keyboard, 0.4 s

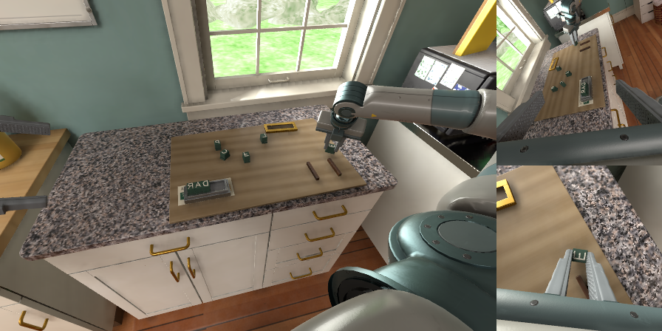R 296 499 603, 17 90 40, 92 0 -40, 25. L -342 250 260, 76 46 45, 32 34 -88, 128. Base. Camera 549, 0 70 71, 100 0 0

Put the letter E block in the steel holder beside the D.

R> a43 r30 s17 q14 x10
